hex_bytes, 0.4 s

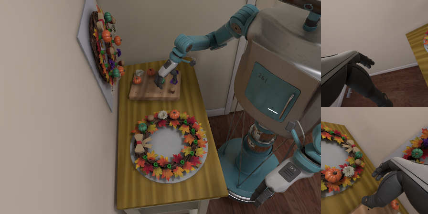R -50 838 792, 0 100 -1, -92 0 -39, 57, tips 15 11 124, 22 83 125, 4 83 125. L 244 689 213, 0 100 0, 83 0 56, 96, tips 15 12 123, 21 -106 124, 4 -106 125. Base. Camera 1046, -8 79 61, 99 10 0

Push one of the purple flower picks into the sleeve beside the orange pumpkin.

43F62095980D807BB0675800800800800800800800800800800800800800800800000800800800800800800800800800800800800
